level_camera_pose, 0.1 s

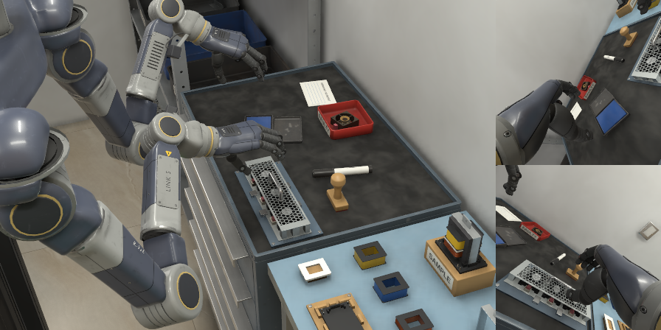R -18 799 1076, 41 89 20, 83 -46 32, 57, tips 15 11 124, 21 83 125, 4 82 125, -12 83 122, -27 84 109. L -58 764 1357, 24 95 20, -96 20 21, 80, tips 15 1 124, 24 -94 125, 6 -94 125, -10 -40 66, -22 -40 60. Base. Camera 928, -3 60 80, 100 6 0
R495700519541589520583454532057t500500500i500500500m500500500r500500500l500500500 L486691589524595520404520521080t500500500i500500500m500500500r500500500l500500500 B500500500

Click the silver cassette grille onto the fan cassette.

R493692518541589520583454532060t500498500i500501500m500501500r500501500l500503500 Lm500501500
